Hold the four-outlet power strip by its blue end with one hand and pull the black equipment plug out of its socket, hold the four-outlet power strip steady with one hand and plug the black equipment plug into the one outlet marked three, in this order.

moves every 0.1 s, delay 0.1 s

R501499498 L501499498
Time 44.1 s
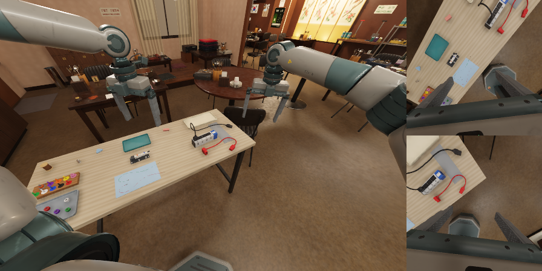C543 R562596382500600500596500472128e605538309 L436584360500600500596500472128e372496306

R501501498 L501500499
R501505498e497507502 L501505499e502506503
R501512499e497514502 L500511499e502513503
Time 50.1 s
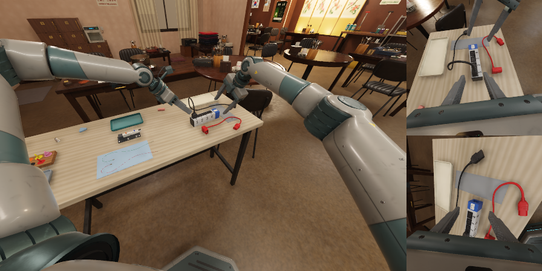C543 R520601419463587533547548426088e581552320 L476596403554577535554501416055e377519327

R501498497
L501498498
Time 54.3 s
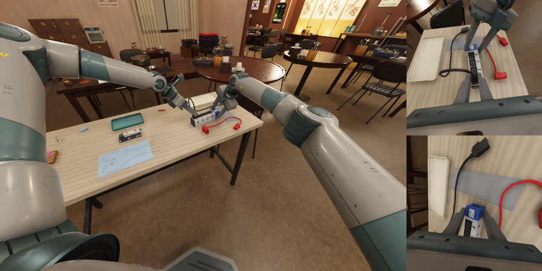C543 R514616427467586538548550428054e570560323 L485606409552579532553499415021e392518338

R502525496498498499500 L502498501503500496500
L502498502495500508500
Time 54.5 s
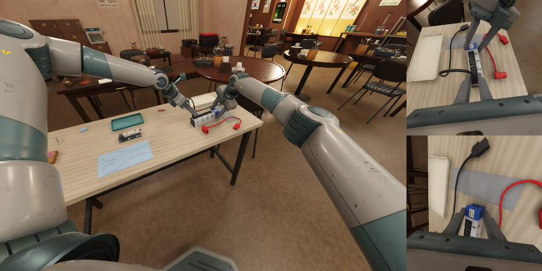C543 R513616427467586539548551428054e569560323 L485605409552579533553500415021e390519337

R503525496 L503498502498500504500
L502497501506500492500
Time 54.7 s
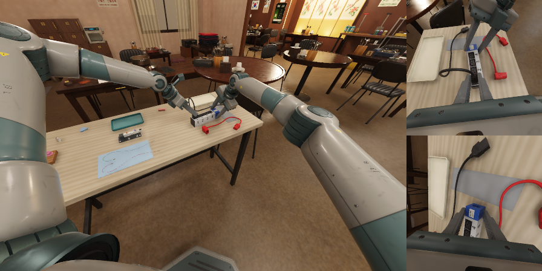C543 R514616427467586538548550428054e570560323 L485605409553578533553499416021e392518338

L502497501504500495500
L502497502495500507500
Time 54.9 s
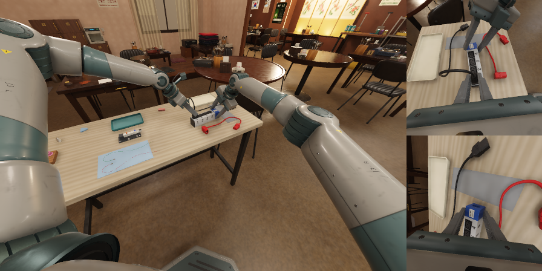C543 R513616427467586539548551428054e569560323 L485605409552579533553500415021e390518337

R503525496 L503497502498500504500
L502496501506500492500
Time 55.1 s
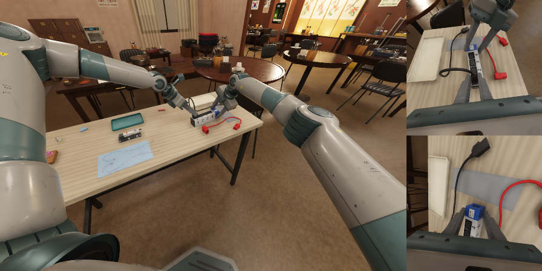C543 R514616427467586538548550428054e570560323 L485605409551580532553499416021e392518337

R503525496498499498500 L501496502503500495500
L502496503495500507500
